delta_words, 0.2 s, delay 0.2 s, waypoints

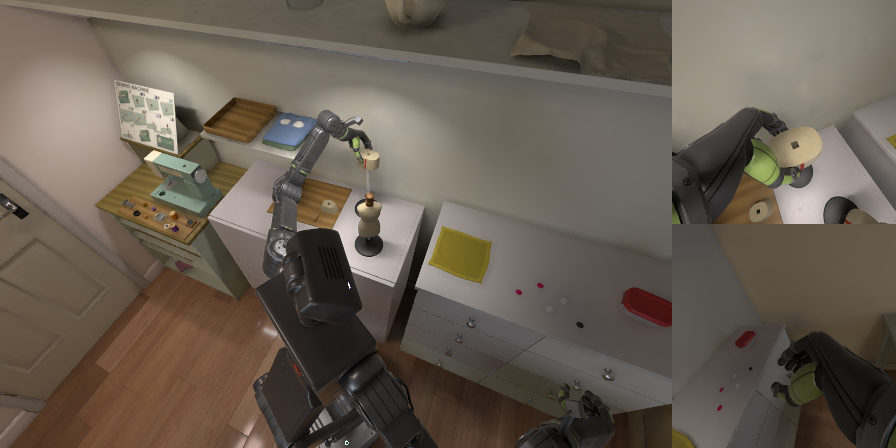R 473 809 117, 33 58 74, 91 1 -41, 27, tips 15 26 124, 21 68 126, 4 68 125, -12 68 121, -28 71 110. L 53 824 955, 34 89 -31, -45 -14 -88, 52, tips 15 -13 124, 24 -80 126, 6 -80 125, -10 -43 56, -22 -42 51. Base. Camera 1147, -6 80 60, 100 7 0

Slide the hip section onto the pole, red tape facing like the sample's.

R left 1 tipright 1 open 1t500500500i500501500m499500500r500500500l500500500 L down 13 tipaway 0 close 14t502477496i499513498m500511497r501501500l500500500 B500499500
